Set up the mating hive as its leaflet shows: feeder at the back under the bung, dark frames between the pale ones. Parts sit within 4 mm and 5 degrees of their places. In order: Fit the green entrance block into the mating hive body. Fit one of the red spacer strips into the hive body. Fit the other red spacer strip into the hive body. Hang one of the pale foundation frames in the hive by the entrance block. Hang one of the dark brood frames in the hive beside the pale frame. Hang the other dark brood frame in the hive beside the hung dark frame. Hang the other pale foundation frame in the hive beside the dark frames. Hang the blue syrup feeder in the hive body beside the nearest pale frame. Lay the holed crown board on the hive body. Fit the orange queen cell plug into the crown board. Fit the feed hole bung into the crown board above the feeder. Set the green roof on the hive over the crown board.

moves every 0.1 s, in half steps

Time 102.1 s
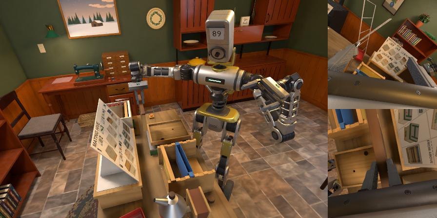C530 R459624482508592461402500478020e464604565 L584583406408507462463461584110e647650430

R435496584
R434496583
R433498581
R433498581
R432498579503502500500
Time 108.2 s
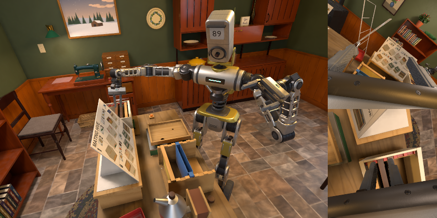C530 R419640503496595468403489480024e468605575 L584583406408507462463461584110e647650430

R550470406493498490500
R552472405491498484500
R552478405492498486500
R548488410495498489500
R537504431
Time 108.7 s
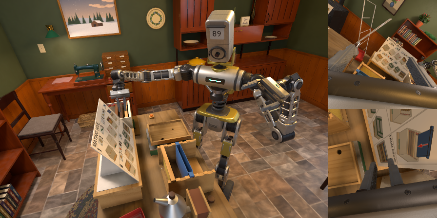C530 R433635478507592462402498479024e463611558 L584583406408507462463461584110e647650430

R523516456
R510514480
R502506493
R500500500499500498500
R500500500
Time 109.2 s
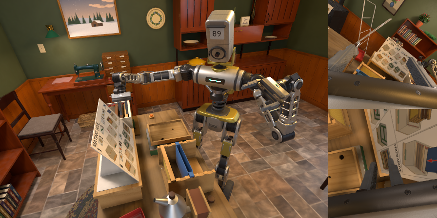C530 R435637474507592462402499479024e463612554 L584583406408507462463461584110e647650430

B500500501
B500500506
B500500515
B500500526
R502500499 L502500499 B500500537
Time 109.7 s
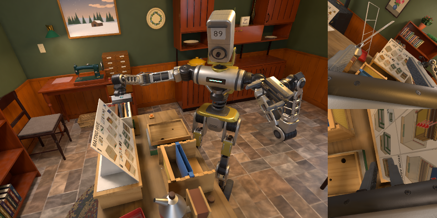C530 R438637465509592462404499473024e462612549 L591583406410507457458461582110e651650432

R502500499500498500500 L503500500 B500500547
R500500497 B500500556
B500500563
R502500499 L502500499 B500500569
B500500573
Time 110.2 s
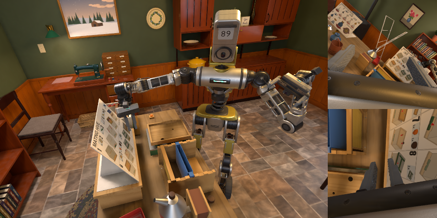C530 R456637432518592466413499451024e459612520 L619583409422507438440461570110e670650448

B500500576
B500500578
B500500579
B500500577
B500500574
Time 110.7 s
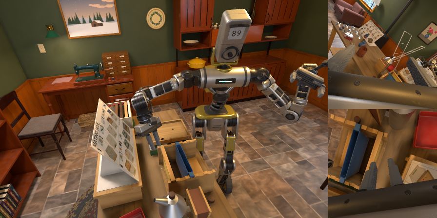C530 R489637397527592473431499428024e466612483 L651583423444507418423461550110e689650475

B500500569
B500500562
B500500555
B500500546
B500500537
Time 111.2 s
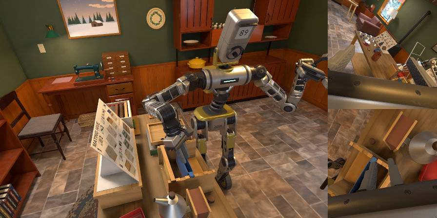C530 R518637379532592479448499415024e479612456 L671583438462507408414461532110e697650499

R498500501 B500500527
L497500500 B500500516
R496500501 L496500498 B498500505
B488500500
B472500499
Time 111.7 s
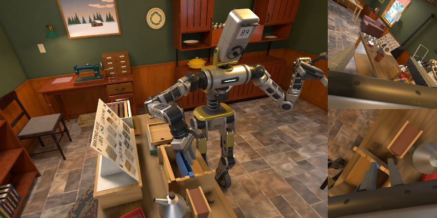C530 R522638378533592481451499413024e482612452 L673584444466507406413460528110e698650506

B458500500
B451500500
B453500501
B462500501
B478500500
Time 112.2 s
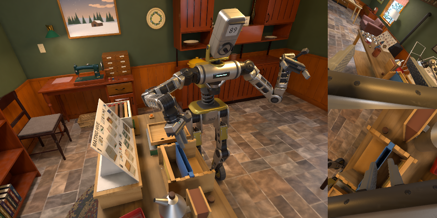C530 R517637402533592480451499413024e476612475 L667583468466507406413461529110e692650529

B494500497
B502500488
B502500474
R497498502500502500500 B500500460
L497498502 B500500448
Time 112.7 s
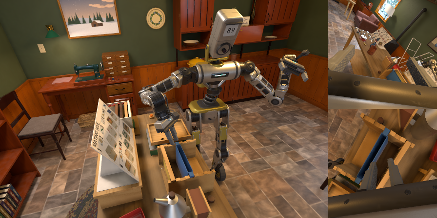C530 R503637409531592477443499418024e471612484 L659583460458507410416461536110e690650522

R498500501 B500500439
R499502498 B500500432
B499500428
L498498501 B499500427
B500500430
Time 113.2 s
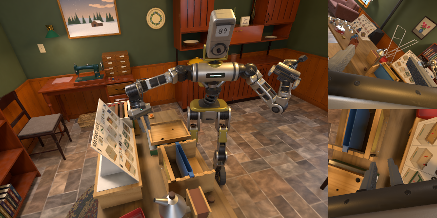C530 R469637435524592470423499436024e458612515 L633583443436507424428461557110e679650496

R500500500 B500500435
B500500443
L501500502 B500500454
R502500499 B500500467
L503502500 B500500481
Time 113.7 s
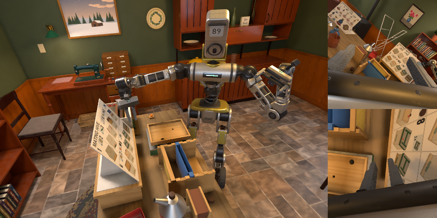C530 R450637456518592466413499451024e453612541 L613583436423507436439461569110e667650478

R503500498
R503500498 L503500500
hold
hold
hold
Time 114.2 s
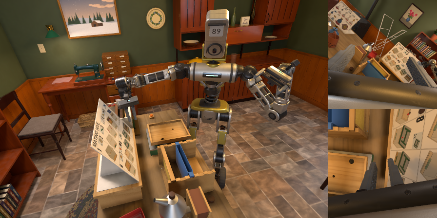C530 R450637457518592466413499451024e453612542 L613583436423507437440461569110e666650477

R517508483
R535516462500502500504
R554524441501508504500
R565528430499514508500
R571532424499516508500
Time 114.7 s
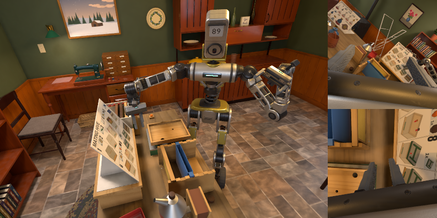C530 R463643443512593465410495457028e456615532 L613583436423507437440461569110e666650477

R569534422499518508505
R569534422498518504500
R573536424497516500500
R573538424497514492500
R572542425497512490500
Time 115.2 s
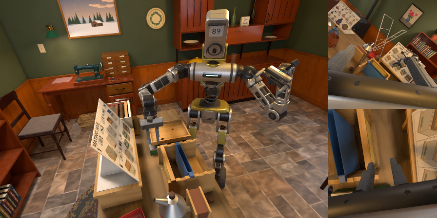C530 R482653422508592462404496471033e466620514 L613583436423507437440461569110e666650477

R569546428497512490500
R564550436499512491500
R547548453499508496500
R527542473
R511524487
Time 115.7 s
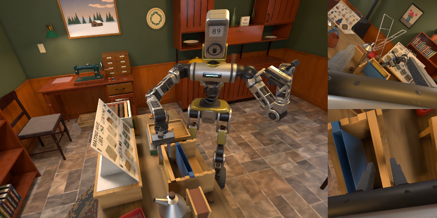C530 R495665409509592461402500478033e478624501 L613583436423507437440461569110e666650477

hold
hold
hold
R501512502
R504524505498500501500
R504528505
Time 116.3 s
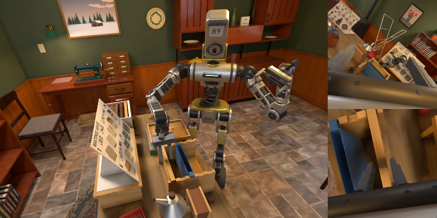C530 R496668409509591460402500478033e479626502 L613583436423507437440461569110e666650477

R501526502
R500516500
hold
hold
R500500500500500500467
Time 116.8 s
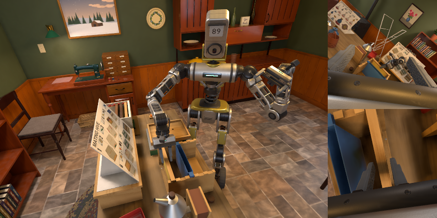C530 R496671410509591460402500478033e479628502 L613583436423507437440461569110e666650477

hold
hold
hold
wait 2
R500482500
R500462500
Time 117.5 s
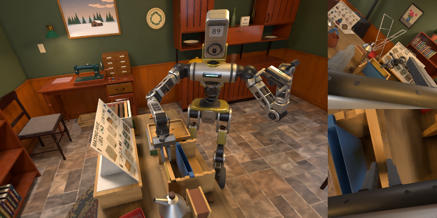C530 R496669409509591460402500478019e479627502 L613583436423507437440461569110e666650477

R499436498
R500418500
R500400500
R498394501
R498394501
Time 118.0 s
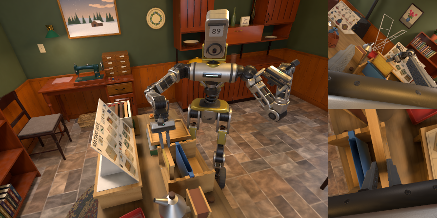C530 R495644410509591460402500478019e477617500 L613583436423507437440461569110e666650477

R499400508
R492410533
R483424562
R474444583
R470460594
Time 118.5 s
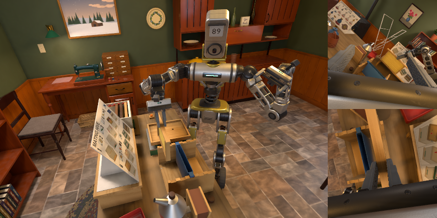C530 R491624424508591460402499478019e470608505 L613583436423507437440461569110e666650477

R466470599e449512569
R461476600
R457482598
R453484599
R450486598
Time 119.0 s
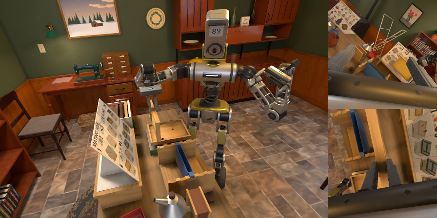C530 R480617451509591460402499478019e457610526 L613583436423507437440461569110e666650477

R446488596
R442490594
R441494592
R437496590
R435494587502502499500
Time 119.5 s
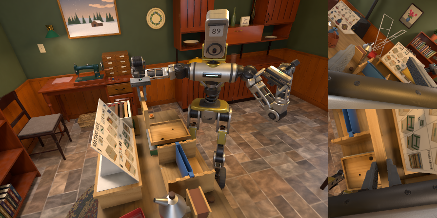C530 R464615476509591460402500478019e451606554 L613583436423507437440461569110e666650477

R432494587
R430496583
R427498580
R424500580e531458584
R422502577
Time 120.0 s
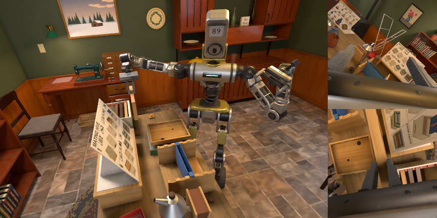C530 R444615498509591460402500479019e457593582 L613583436423507437440461569110e666650477

R420504573
R417506570
R416508568501502502500
R414510565
R412512562
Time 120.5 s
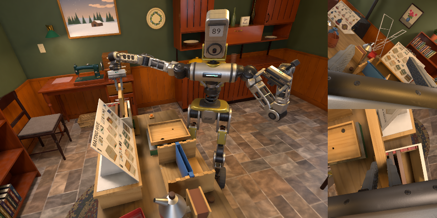C530 R421617517509591460402500479019e462589590 L613583436423507437440461569110e666650477

R409518559
R408522554
R411532548
R417540538
R437540529
